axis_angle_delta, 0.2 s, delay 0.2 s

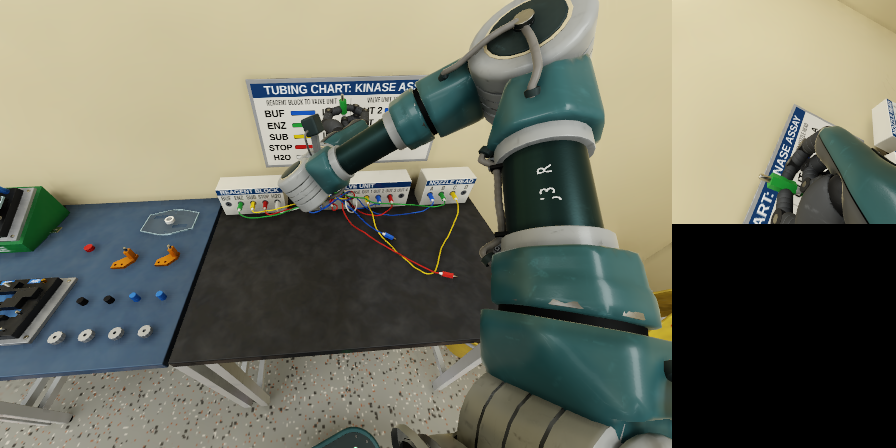R 626 -271 387, 95 -22 22, -22 -98 -2, 0, tips 16 36 105, 18 57 109, 7 45 63, -10 43 56, -22 42 51. Base. Head -24 46. Camera 130 -37 597, 63 -28 -72, -40 -91 0

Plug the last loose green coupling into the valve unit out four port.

position: 0.0 0.0 0.3; rotation: 0.12 0.99 -0.08 0.2; thumb: 0.5 1.9 -1.0; index: 0.5 -2.1 -1.5; middle: 0.0 0.0 0.0; ring: 0.0 -0.1 0.0; little: 0.0 0.0 0.0
